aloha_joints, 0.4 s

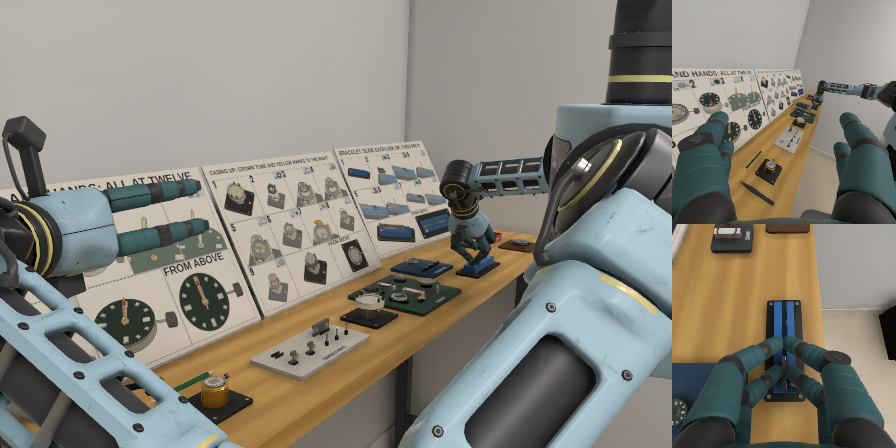R joints 110 112 -119 97 -135 85 8, 249 -718 48, -17 -56 -81, -96 28 0, 0, tips 19 -7 130, 19 6 130, -19 9 131, -19 -8 131. L joints 34 41 -6 90 -55 83 -137, 507 192 280, 10 -99 -7, -97 -11 22, 112, tips 19 66 131, 19 -66 131, -19 -66 131, -19 66 131. Torso joints 711. Base. Camera 152 664 397, 29 -93 -21, -95 -30 1
[0.591, 0.719, -0.098, 1.567, -0.961, 1.451, -2.388, 1.00, 0.019, 0.066, 0.131, 0.019, -0.066, 0.131, -0.019, -0.066, 0.131, -0.019, 0.066, 0.131, 1.924, 1.962, -2.071, 1.689, -2.350, 1.480, 0.138, 0.00, 0.019, -0.007, 0.130, 0.019, 0.006, 0.130, -0.019, 0.009, 0.131, -0.019, -0.008, 0.131, 0.711, 0.000, 0.000, 0.000]

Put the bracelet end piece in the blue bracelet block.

[0.591, 0.719, -0.098, 1.567, -0.961, 1.451, -2.387, 1.00, 0.019, 0.066, 0.131, 0.019, -0.066, 0.131, -0.019, -0.066, 0.131, -0.019, 0.066, 0.131, 1.923, 1.961, -2.072, 1.687, -2.349, 1.479, 0.138, 0.11, 0.019, -0.014, 0.131, 0.019, 0.014, 0.131, -0.019, 0.016, 0.131, -0.019, -0.016, 0.131, 0.711, 0.000, 0.000, 0.000]
